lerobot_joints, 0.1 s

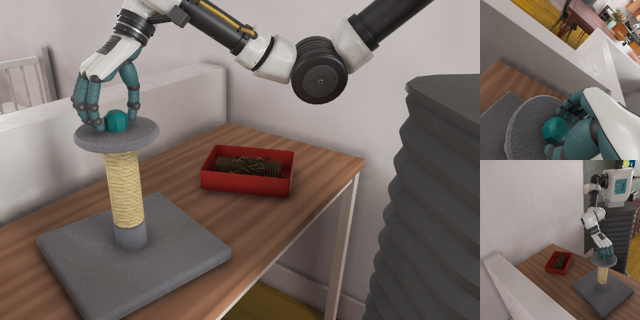R joints 38 13 85 35 -92 -33, 587 -258 295, 0 -1 -100, 78 62 -1, 48, tips 15 16 124, 21 78 126, 4 78 125, -13 78 122, -28 81 110. Torso joints 437. Base. Camera 455 419 536, -12 -89 -44, -99 12 1
{"j1.pos": 37.9, "j2.pos": 13.4, "j3.pos": 84.6, "j4.pos": 34.7, "j5.pos": -92.5, "j6.pos": -33.1, "grip.pos": 50, "thumb_x.pos": 15.0, "thumb_y.pos": 15.7, "thumb_z.pos": 124.4, "index_x.pos": 21.0, "index_y.pos": 78.4, "index_z.pos": 125.7, "middle_x.pos": 4.2, "middle_y.pos": 78.3, "middle_z.pos": 125.0, "ring_x.pos": -12.6, "ring_y.pos": 78.1, "ring_z.pos": 121.6, "little_x.pos": -27.7, "little_y.pos": 80.6, "little_z.pos": 109.6, "t1.pos": 437.2, "forward.pos": 0.0, "left.pos": 0.0, "turn_left.pos": 0.0}

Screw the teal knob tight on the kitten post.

{"j1.pos": 46.7, "j2.pos": 15.2, "j3.pos": 70.1, "j4.pos": 46.4, "j5.pos": -100.7, "j6.pos": -58.2, "grip.pos": 47, "thumb_x.pos": 15.0, "thumb_y.pos": 18.7, "thumb_z.pos": 124.4, "index_x.pos": 21.0, "index_y.pos": 74.9, "index_z.pos": 125.7, "middle_x.pos": 4.3, "middle_y.pos": 75.7, "middle_z.pos": 124.9, "ring_x.pos": -12.6, "ring_y.pos": 75.2, "ring_z.pos": 121.7, "little_x.pos": -27.6, "little_y.pos": 78.7, "little_z.pos": 109.6, "t1.pos": 437.2, "forward.pos": -0.1, "left.pos": 0.0, "turn_left.pos": 0.0}
